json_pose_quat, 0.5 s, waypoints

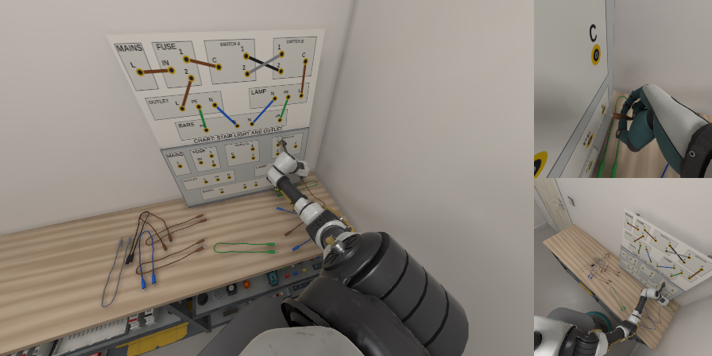R 456 -645 145, 43 -24 -87, -49 -87 0, 0, tips 16 35 106, 20 55 108, 7 45 62, -10 43 56, -22 42 51. Base. Head -43 43. Camera 51 -63 750, 53 -50 -68, -68 -73 0
{"arm": {"position": [0.456, -0.645, 0.145], "rotation": [0.064, 0.934, -0.248, 0.248], "gripper": 0.000, "thumb": [0.016, 0.035, 0.106], "index": [0.020, 0.055, 0.108], "middle": [0.007, 0.045, 0.062], "ring": [-0.010, 0.043, 0.056], "little": [-0.022, 0.042, 0.051]}, "base": [0.000, 0.000, 0.000], "head": [-0.753, 0.748]}

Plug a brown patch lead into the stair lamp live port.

{"arm": {"position": [0.455, -0.646, 0.147], "rotation": [0.072, 0.928, -0.263, 0.254], "thumb": [0.017, 0.043, 0.102], "index": [0.021, 0.046, 0.103], "little": [-0.021, 0.042, 0.051]}, "head": [-0.755, 0.748]}
